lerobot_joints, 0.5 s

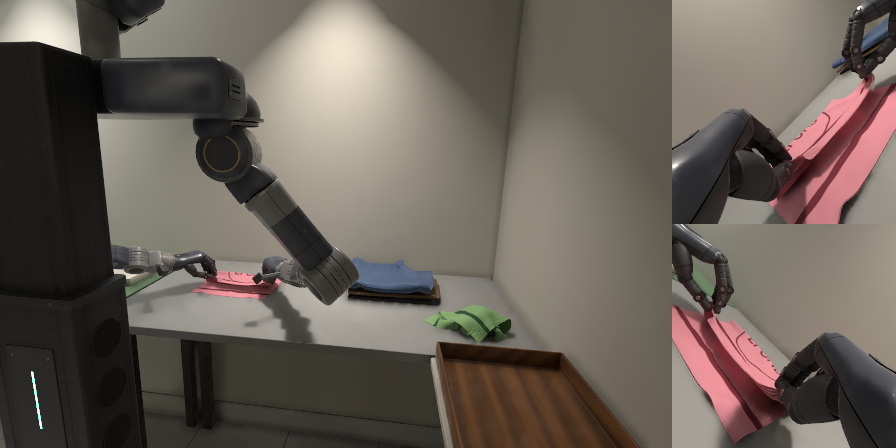R joints 83 38 -116 83 -32 15 64, 504 -130 822, 48 38 -79, 62 49 61, 0, tips 15 54 118, 18 59 125, 4 57 124, -13 53 121, -28 55 109. L joints 67 38 -111 78 -17 11 52, 525 77 816, 46 -40 -79, -59 53 -61, 0, tips 15 -48 121, 16 -61 126, 4 -57 125, -12 -52 122, -28 -54 109. Torso joints 621. Base. Camera -603 -515 1259, 97 14 -21, 15 -99 2
{"right_j1.pos": 82.8, "right_j2.pos": 38.0, "right_j3.pos": -115.8, "right_j4.pos": 83.0, "right_j5.pos": -31.8, "right_j6.pos": 15.2, "right_j7.pos": 63.9, "right_grip.pos": 0, "right_thumb_x.pos": 14.9, "right_thumb_y.pos": 53.7, "right_thumb_z.pos": 117.8, "right_index_x.pos": 17.7, "right_index_y.pos": 58.6, "right_index_z.pos": 125.2, "right_middle_x.pos": 3.8, "right_middle_y.pos": 56.7, "right_middle_z.pos": 124.1, "right_ring_x.pos": -12.7, "right_ring_y.pos": 53.0, "right_ring_z.pos": 121.5, "right_little_x.pos": -27.7, "right_little_y.pos": 55.2, "right_little_z.pos": 109.2, "left_j1.pos": 67.3, "left_j2.pos": 37.6, "left_j3.pos": -110.6, "left_j4.pos": 78.3, "left_j5.pos": -17.0, "left_j6.pos": 11.1, "left_j7.pos": 51.6, "left_grip.pos": 0, "left_thumb_x.pos": 15.1, "left_thumb_y.pos": -47.8, "left_thumb_z.pos": 120.8, "left_index_x.pos": 16.1, "left_index_y.pos": -61.2, "left_index_z.pos": 125.9, "left_middle_x.pos": 3.6, "left_middle_y.pos": -56.8, "left_middle_z.pos": 124.8, "left_ring_x.pos": -12.1, "left_ring_y.pos": -52.2, "left_ring_z.pos": 121.9, "left_little_x.pos": -27.7, "left_little_y.pos": -53.6, "left_little_z.pos": 109.4, "t1.pos": 620.8, "forward.pos": 0.0, "left.pos": 0.0, "turn_left.pos": 0.0}

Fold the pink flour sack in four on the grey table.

{"right_j1.pos": 83.6, "right_j2.pos": 37.6, "right_j3.pos": -116.6, "right_j4.pos": 83.1, "right_j5.pos": -32.1, "right_j6.pos": 15.3, "right_j7.pos": 63.6, "right_grip.pos": 0, "right_thumb_x.pos": 19.6, "right_thumb_y.pos": 71.0, "right_thumb_z.pos": 107.2, "right_index_x.pos": 19.5, "right_index_y.pos": 38.4, "right_index_z.pos": 116.7, "right_middle_x.pos": 4.6, "right_middle_y.pos": 49.1, "right_middle_z.pos": 120.4, "right_ring_x.pos": -12.7, "right_ring_y.pos": 53.0, "right_ring_z.pos": 121.5, "right_little_x.pos": -27.6, "right_little_y.pos": 55.2, "right_little_z.pos": 109.2, "left_j1.pos": 68.0, "left_j2.pos": 37.4, "left_j3.pos": -111.0, "left_j4.pos": 78.5, "left_j5.pos": -17.2, "left_j6.pos": 11.3, "left_j7.pos": 51.4, "left_grip.pos": 0, "left_thumb_x.pos": 19.8, "left_thumb_y.pos": -72.9, "left_thumb_z.pos": 106.2, "left_index_x.pos": 19.5, "left_index_y.pos": -37.6, "left_index_z.pos": 116.1, "left_middle_x.pos": 4.5, "left_middle_y.pos": -46.9, "left_middle_z.pos": 120.0, "left_ring_x.pos": -12.0, "left_ring_y.pos": -52.2, "left_ring_z.pos": 121.9, "left_little_x.pos": -27.6, "left_little_y.pos": -54.1, "left_little_z.pos": 109.4, "t1.pos": 620.8, "forward.pos": 0.0, "left.pos": 0.0, "turn_left.pos": 0.0}
